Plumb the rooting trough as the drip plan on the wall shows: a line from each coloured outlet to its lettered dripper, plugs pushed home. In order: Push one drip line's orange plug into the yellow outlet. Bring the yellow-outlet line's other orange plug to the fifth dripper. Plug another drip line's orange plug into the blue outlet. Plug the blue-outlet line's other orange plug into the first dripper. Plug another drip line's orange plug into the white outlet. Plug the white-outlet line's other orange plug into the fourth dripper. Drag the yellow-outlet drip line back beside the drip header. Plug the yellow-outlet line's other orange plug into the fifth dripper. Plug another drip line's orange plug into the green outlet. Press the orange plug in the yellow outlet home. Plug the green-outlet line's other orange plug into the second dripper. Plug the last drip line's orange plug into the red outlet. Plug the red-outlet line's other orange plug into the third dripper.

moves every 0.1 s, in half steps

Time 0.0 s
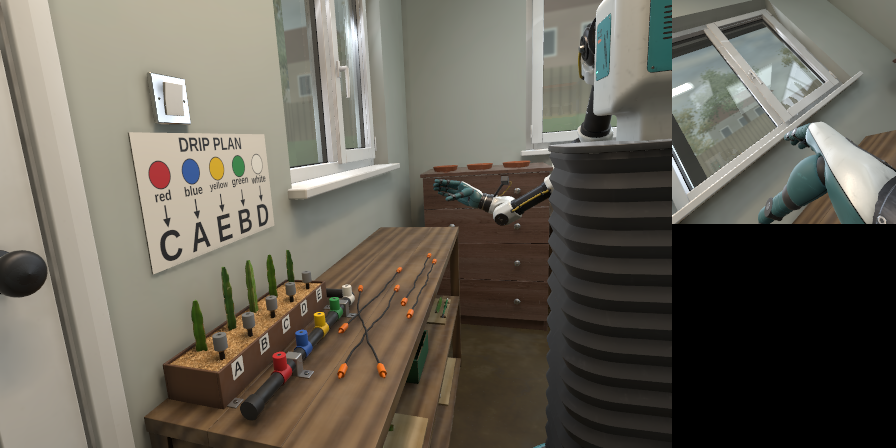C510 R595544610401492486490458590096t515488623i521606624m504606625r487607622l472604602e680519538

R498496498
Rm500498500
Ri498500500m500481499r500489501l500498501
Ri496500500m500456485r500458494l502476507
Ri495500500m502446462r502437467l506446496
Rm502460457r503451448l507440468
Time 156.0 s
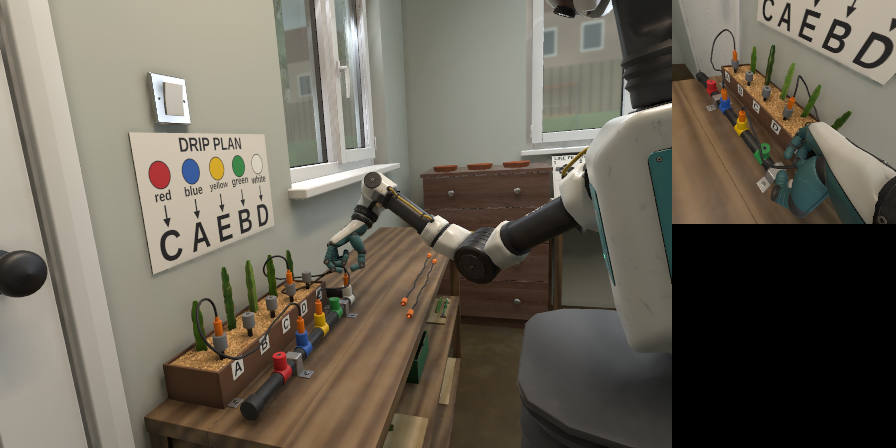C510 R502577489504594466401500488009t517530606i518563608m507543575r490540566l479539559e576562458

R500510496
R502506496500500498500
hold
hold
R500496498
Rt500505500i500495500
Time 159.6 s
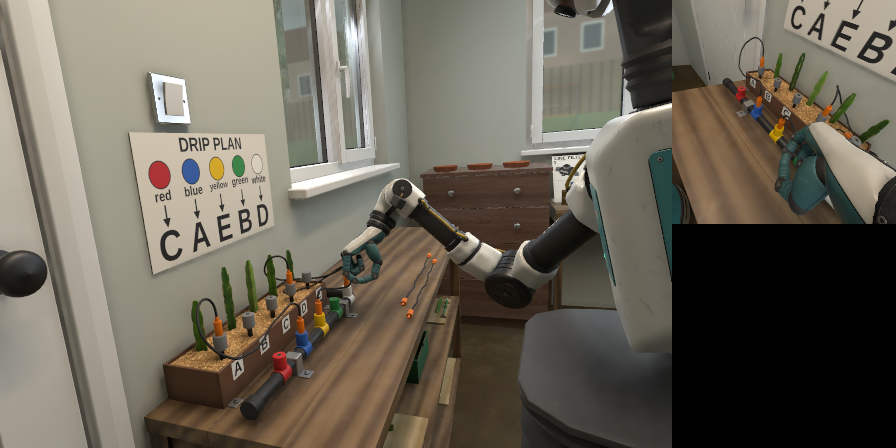C510 R510578466504594466401500488000t517539605i521549606m507545561r490544555l478543550e590575453

R512502462t501510493i501493494m500501497r500501498l500501498
R507500476t501505497i501497498r500501498
Rt500499500i499501501l500501499
R502498494t500498500i499502501m500499503r500500501l501499502
Rm499499505r500499504l501498504
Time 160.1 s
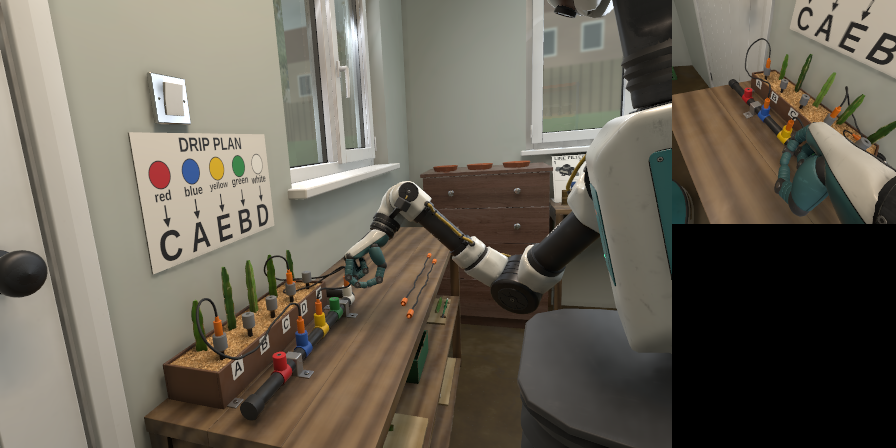C510 R512579463504594466401500488000t517538605i520551607m507545560r490544554l478543549e592577451

Ri500501500m499498506r500498505l501498504
Rt502511494i502491493m500499505r500498504l501498504
Rt503521486i504482485r500499502l501499502
Rt504524482i505480482m500501500r500501499l501500500
Rt504519486i505484487m500500497r500501497l500501498
R500494500502500500500t503517488i504486489m500500498r500500498
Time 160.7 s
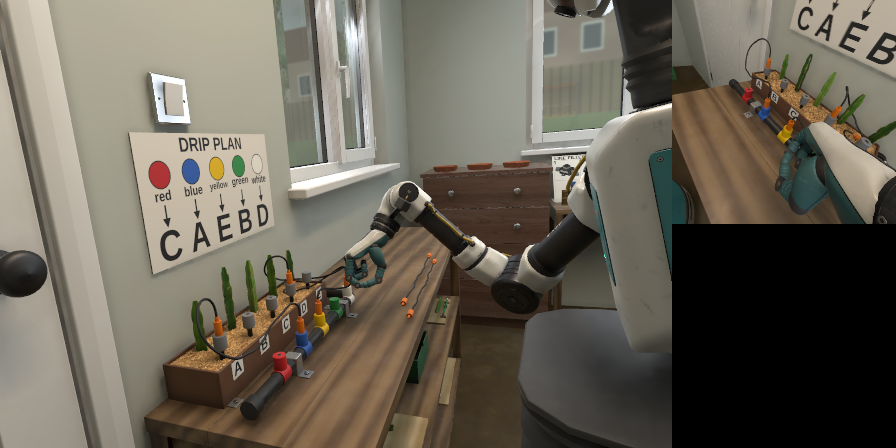C510 R512579463504594466401500488000t517540604i520550606m506545565r490542558l479541552e592577451

R498486510510500500500t502508493i502494494m500499501r500499501l501499501
R495476522518500503500t500495499i499509500m500500504r500500504l501498504
R490462538532500503500t500485502i498519503m500500509r500499508l500498507
R486456553544500506500t499484504i498519504l500499505
R477456569554500506500t500489502r500499504l500500503
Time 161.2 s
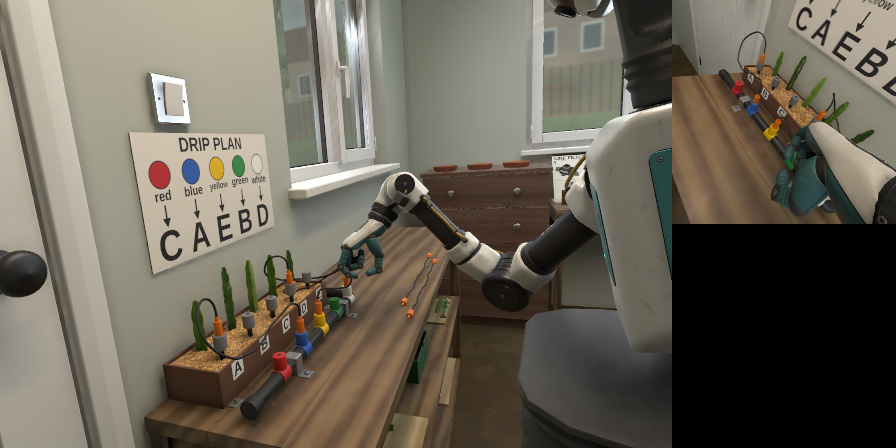C510 R510573470501599484401500488012t517528606i518567608m507544572r490541564l479539558e586575451

R470468579554500506500t500497500i500503500m500500502l500500502
R464486578550500504500r500500501
R463506572542500504500i500499500
R472530551530500503500t500501500i500499500
R483546529520500503500i500499500
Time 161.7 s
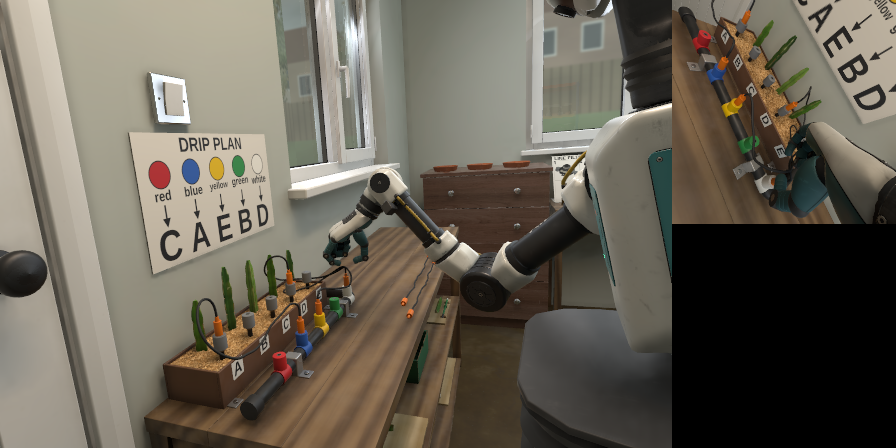C510 R502572489498598520401500488017t517525606i518569608m507544574r490541566l478539560e574573447

R493552512i500499500
R498544504
R500532498i500499500
R500522496t500501501i500499500
R500512496
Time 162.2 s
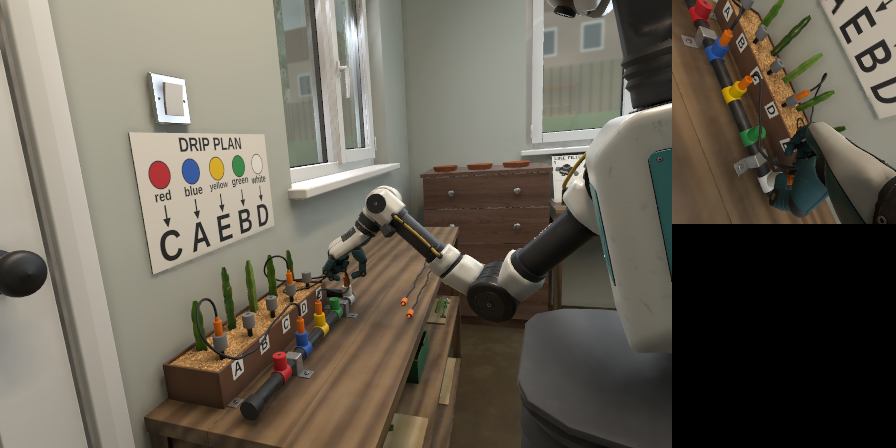C510 R501582491497597524401500488015t517526606i518568608m507544574r490541566l478539560e577578444

Rt500501500m499500501
hold
hold
hold
R502498498512500501500
R502502496522500503500
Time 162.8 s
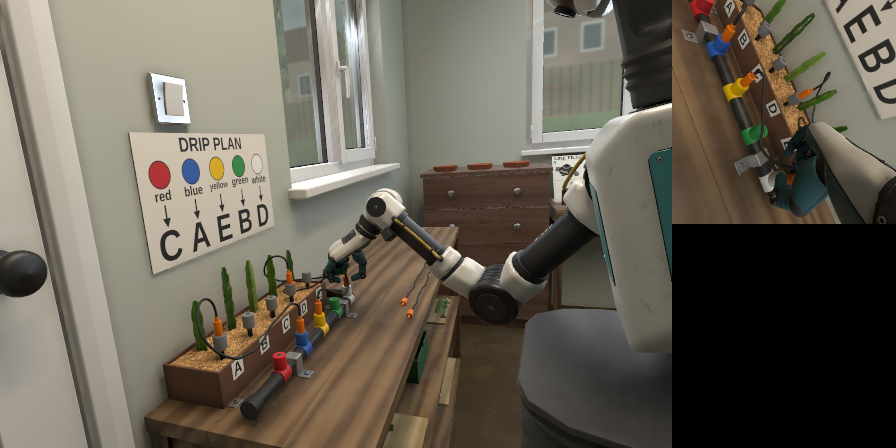C510 R501583492497596528401500488014t517527606i518568608m506544574r490541566l478539560e577578443

R502504496524500503500
R502504496520500503500
R502500498512500501500m501500500
hold
hold
Rt500504500i500495500
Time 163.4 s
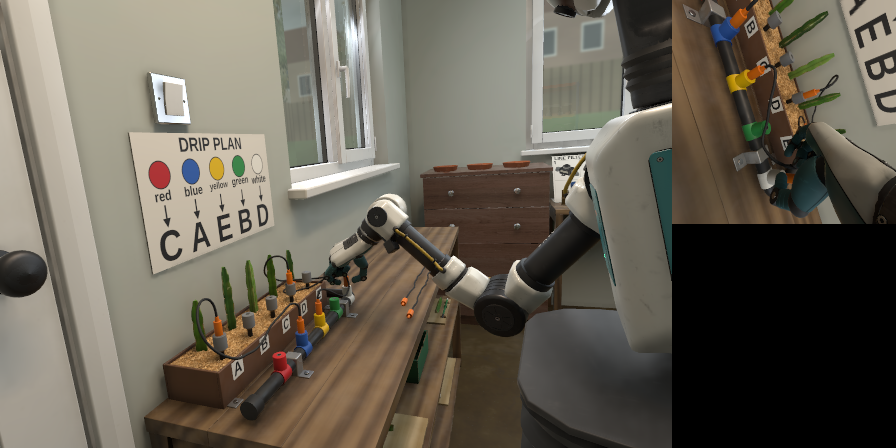C510 R501584492495592539401500488014t517527606i518568608m507544574r490541566l478539560e578582438

Rt500505500
Ri500495500
Ri500495500
Ri500495500
Rt501501500i501495500
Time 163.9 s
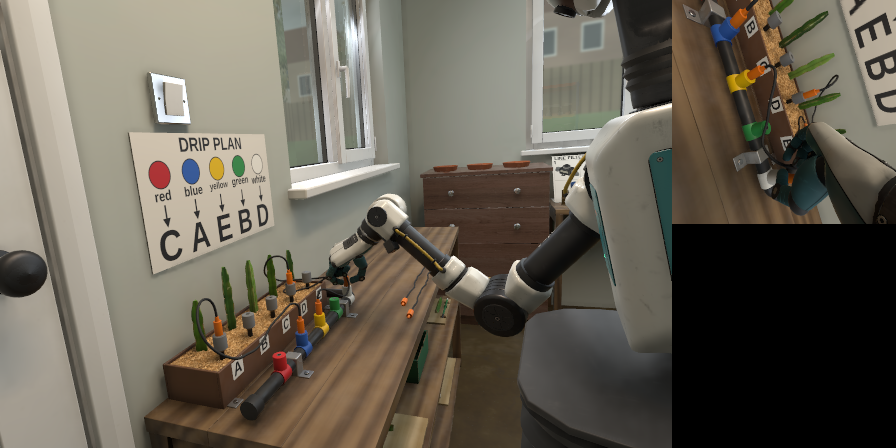C510 R501584492496592539401500488004t517532606i518560608m507544574r490541566l478539560e578582438

Rt501503500i501495500
Rt500504500i501495500
Ri501495499
Rt499503500i500495499
Rt500503500i500495499
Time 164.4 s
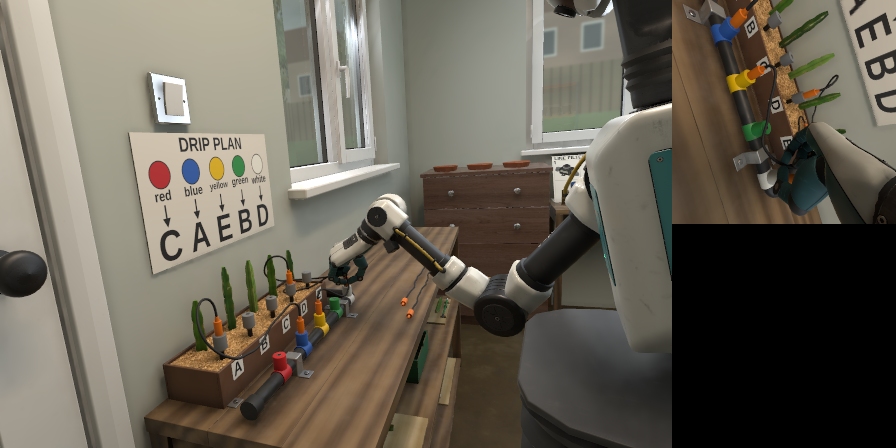C510 R501584492495592539401500488000t518536607i519553608m507544574r490541566l478539560e578582438

Rt500503500
Rt500501499i500498499
Rt501512493i502489492m500500498r500500499l501500498
Rt503521486i505480484m500500497r500500497l501500497
Rt504527480i506476478m500500497
Rm500500497r500500497l501500497
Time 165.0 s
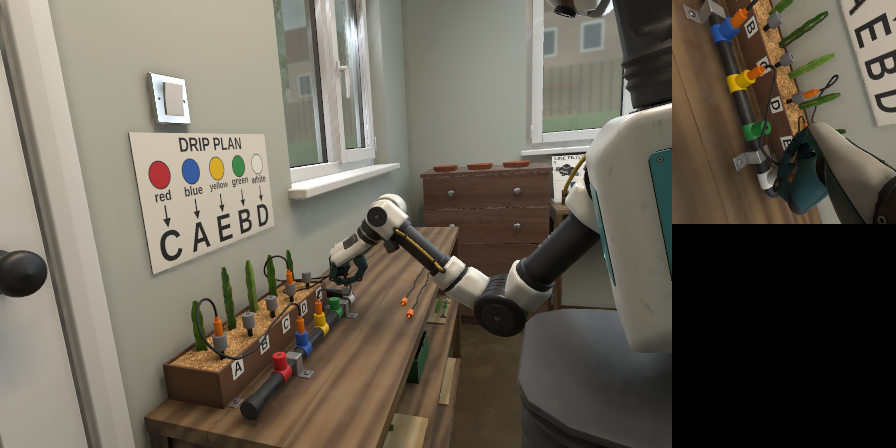C510 R501584492495592539401500488000t519539605i520550607m507544571r490540563l479539557e578582438

Ri506477480m500500497r500500497
Rm500500497l500500498
R504490494t503524482m500500497r500500497l500500498
R506482490m500500497l500500498
R511476486m500500497r500500497l500501498
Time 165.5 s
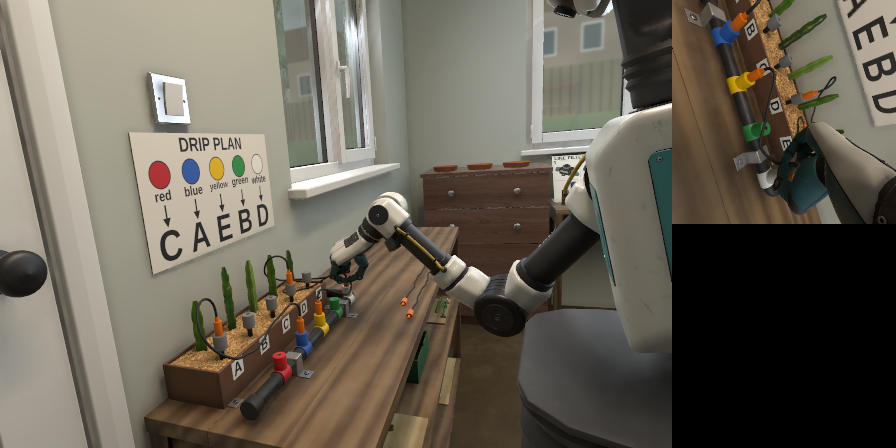C510 R502582491495592539401500488000t519539605i519550606m507544566r491540559l479539554e578582438

R511472484m500500497l500501498
R511474484m500500497r499501498
R509476486m500501498l500501499
R506484490
Rr500501499l500501499
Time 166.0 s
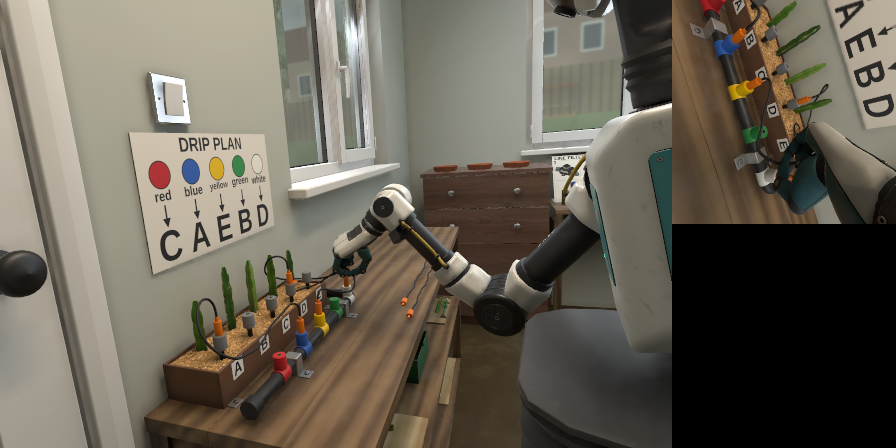C510 R504578488495592539401500488000t519539605i519550606m507545563r490541557l478541552e578582438

Rl500501499
Rr500502499
hold
hold
R506496492500498500500
R515496487498498500500
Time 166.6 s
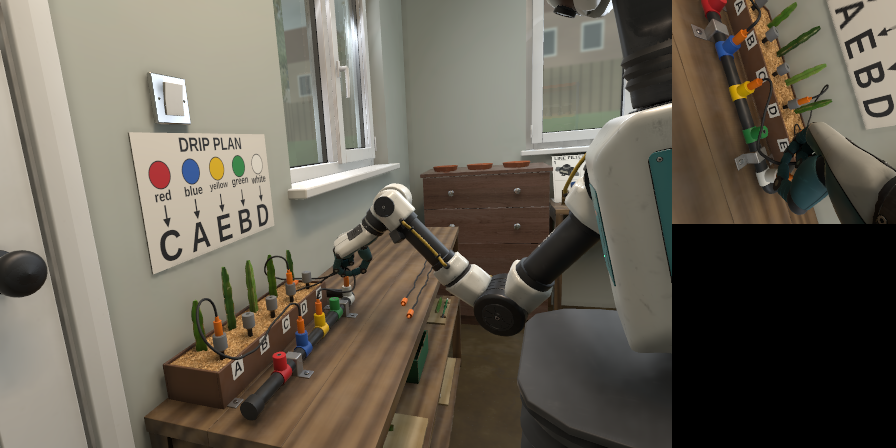C510 R504578488495592538401500488000t519539605i519550606m507545563r490543556l478542551e578582438

R523498479494498500500
R527498473492498498500
R533498467490496498500
R538498464488496497500
R540498462488496497500
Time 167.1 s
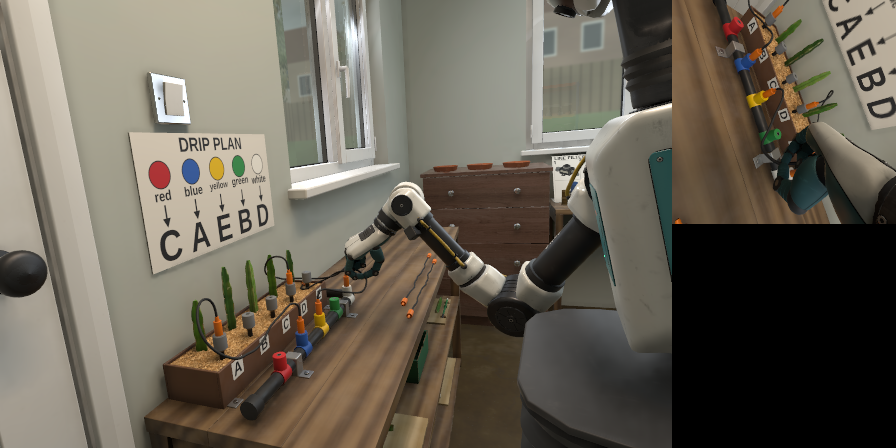C510 R512578481496595531401500485000t519540605i519550606m507545563r490543556l478542551e585584440

R540498462488496497500
R540498462488494497500
R540498464486494497500
R533498467488496499500
R525498475492498500500
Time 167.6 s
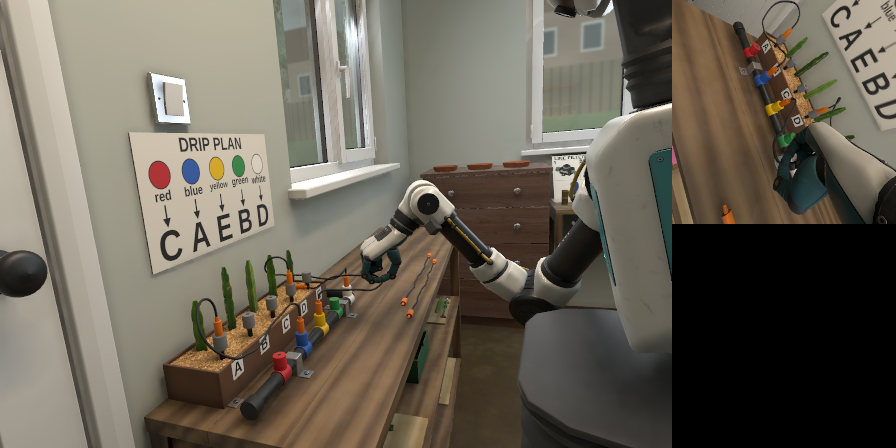C510 R520579473496597522402500482000t519540605i519550606m507545563r490543556l478542551e598584445

R515498485496498500500
hold
hold
hold
hold
R498488494496500502500
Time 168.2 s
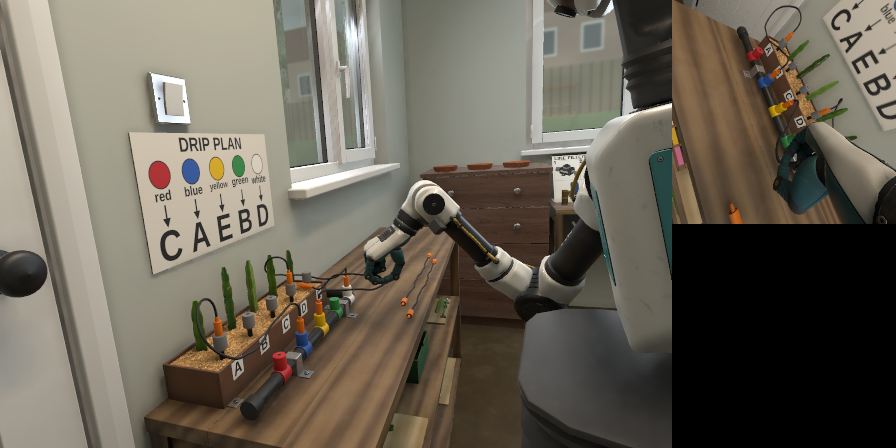C510 R522579471496598521402500481000t520540605i519550606m507545563r490543556l478542551e601583446

R499480488490498504500
R497470484484498505500
R495464480478498509500
R491456476473496511500
R491452472469496513500
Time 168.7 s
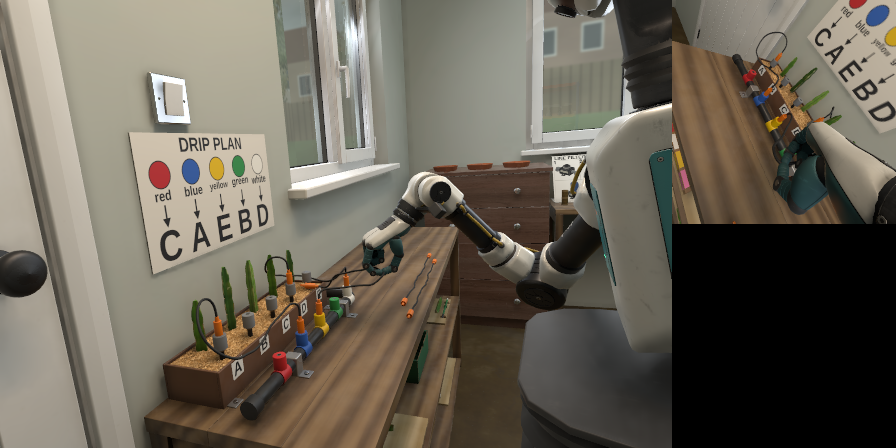C510 R520572467490599505403491480000t520540605i519550606m507545563r490543556l478542551e606577454

R491448470467496513500
R491448470465496512500
R489448469465496512500
R489448467465496512500
R486452463469496513500
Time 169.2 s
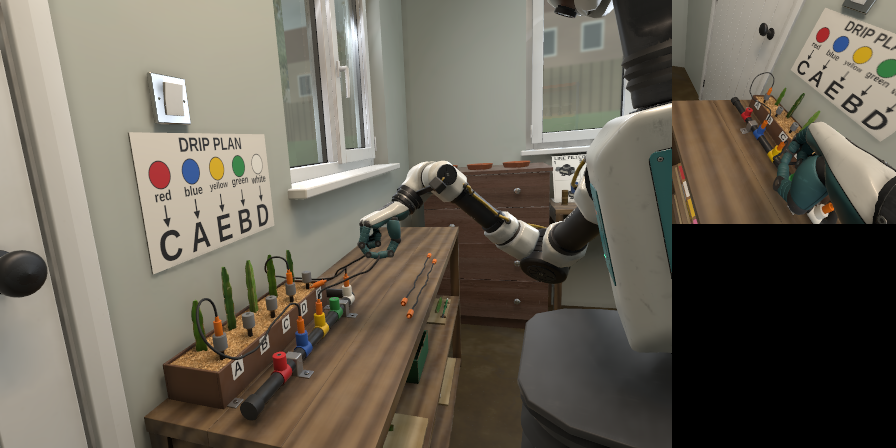C510 R517561460482596480404478481000t520540605i519550606m507545563r490543556l478542551e613567463

R480458459473496511500
R474468457480496509500
R470474453482498507500
R468478451486498505500
R466482448490498504500
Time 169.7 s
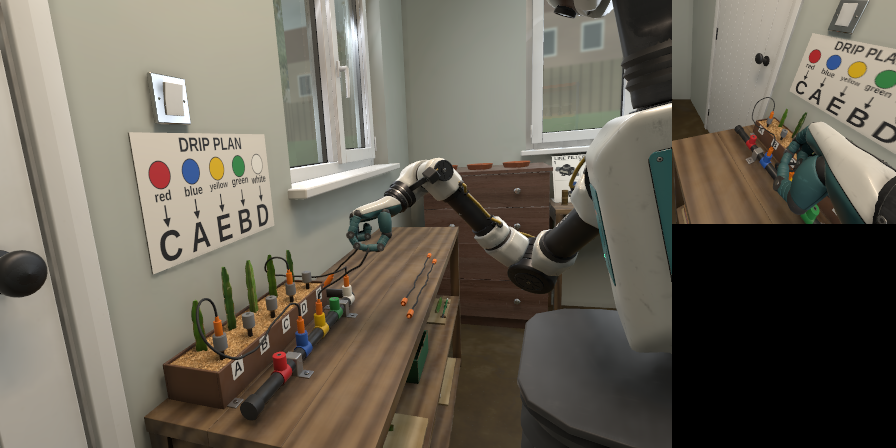C510 R510554448476589462407467483000t520540605i519550607m507545563r490543556l478542551e605571460

R466484450492498504500
R466486450492500504500
R466488452494500504500
R466488452494500502500
R470488457494500502500
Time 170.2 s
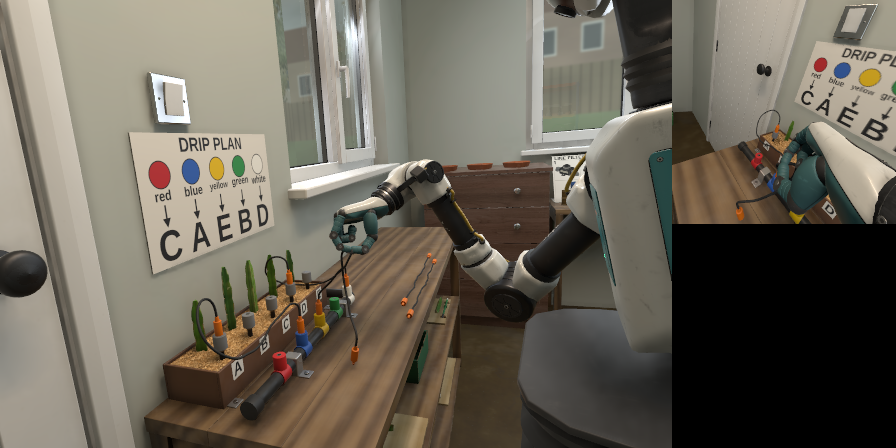C510 R502551437474586456408464485000t520540605i519550607m507545563r490543556l478542551e587579447

R474490461494500502500
R479490467
R483490471498498502500
R487490477498498502500t503524482
R493492482
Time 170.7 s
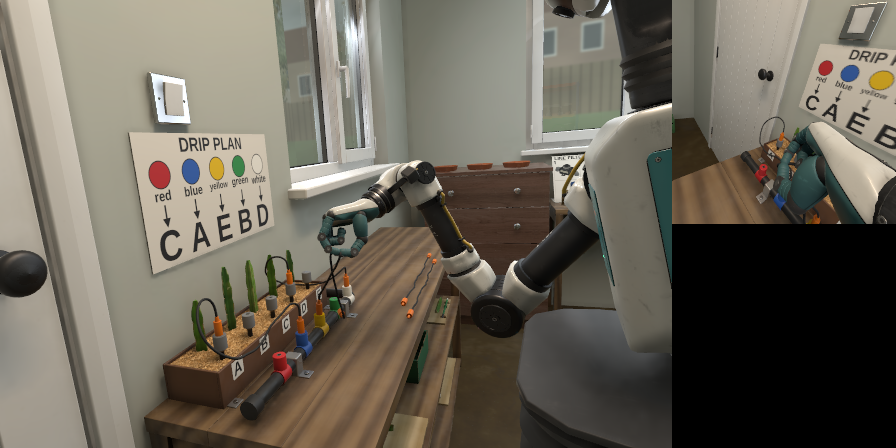C510 R497551431473584453408463486000t519540605i519550607m507545563r490543556l478542551e576582437

R497492488
hold
hold
hold
hold
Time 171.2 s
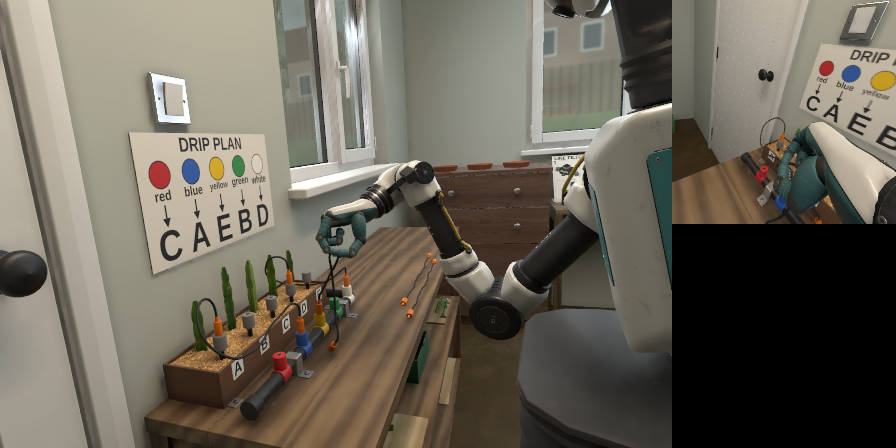C510 R496550430473584453408463486000t519540605i519550607m507545563r490543556l478542551e575582435

hold
hold
hold
hold
hold
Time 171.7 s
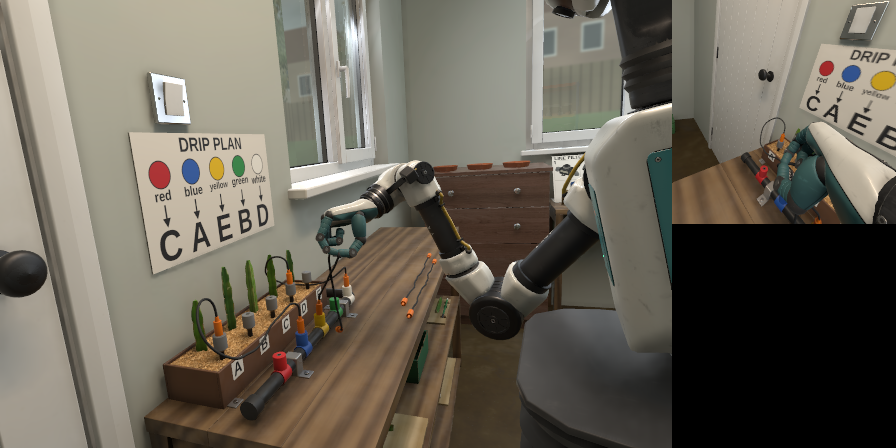C510 R496550430473584453408463486000t519540605i519550607m507545563r490543556l478542551e575582435

hold
hold
hold
hold
hold
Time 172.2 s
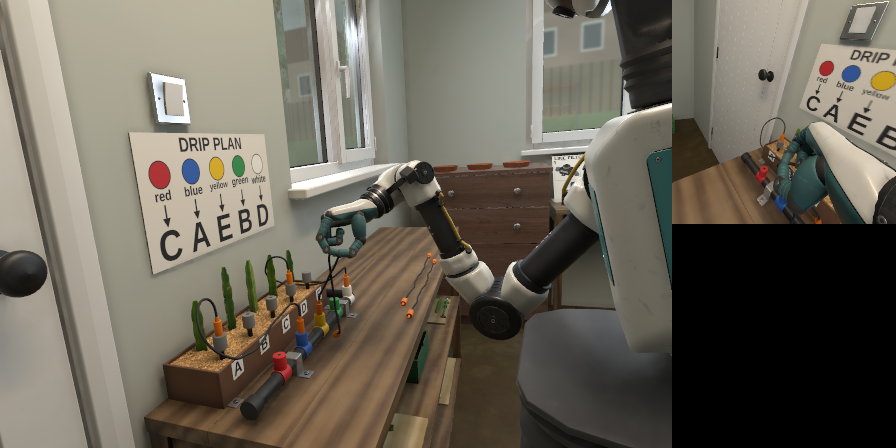C510 R496550430473584453408463486000t519540605i519550607m507545563r490543556l478542551e575582435

hold
hold
hold
hold
hold
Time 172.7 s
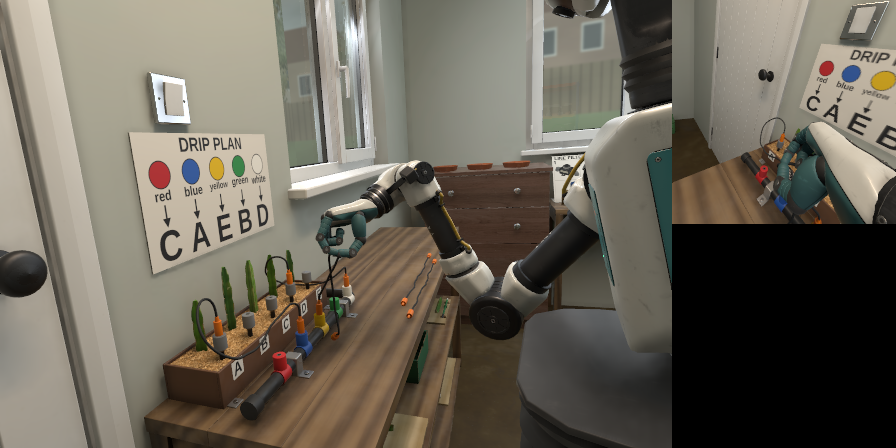C510 R496550430473584453408463486000t519540605i519550607m507545563r490543556l478542551e575582435

hold
hold
hold
hold
hold
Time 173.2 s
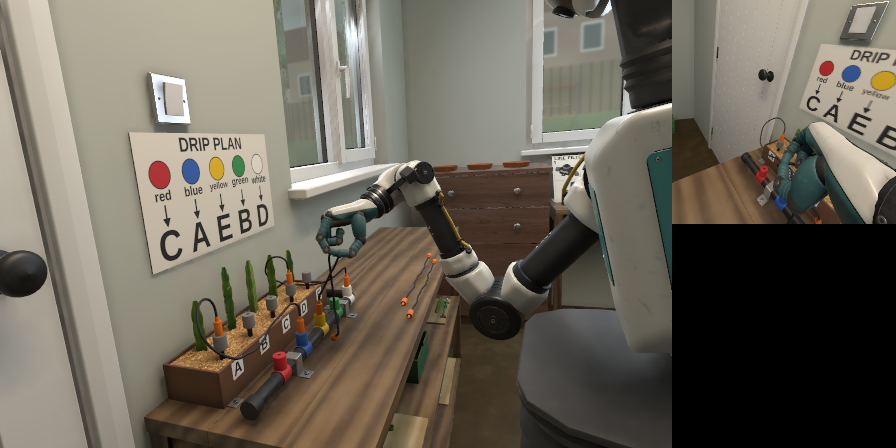C510 R496550430473584453408463486000t519540605i519550607m507545563r490543556l478542551e575582435

R506492500500502500500
R510490506498504500500
R513490513498506498500
R515490517496508498500
R517490523496510496500
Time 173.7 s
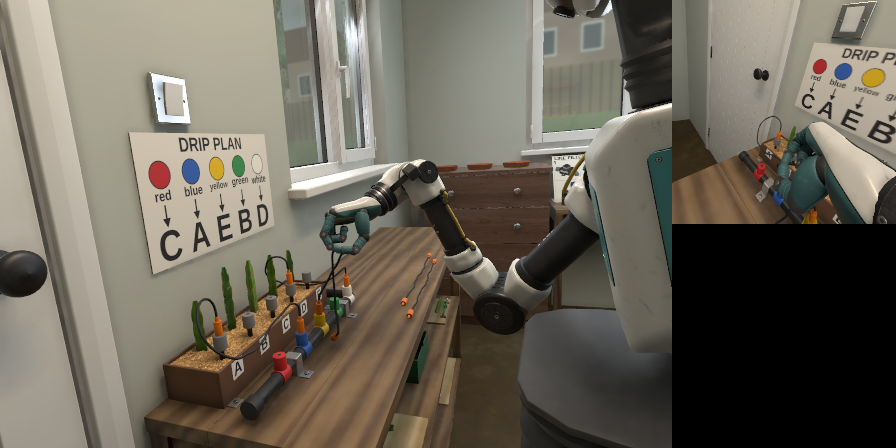C510 R498550433472583452407464491000t519540605i519550607m507545563r490543556l478542551e578582439

R521490529496512496500
R524490535496514494500
R524492539496514494500
R526494541494514494500
R526496543494514494500
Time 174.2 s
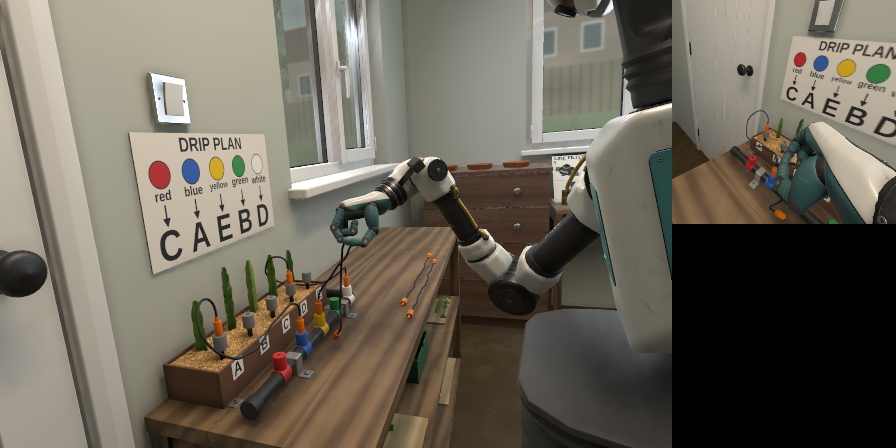C510 R504549443471583452405468502000t520540605i519550607m507545563r490543556l478542551e590578450

R526498545494514494500
R524498545496514496500
R522500543496512496500
R520502541496512496500
R518502537496510496500
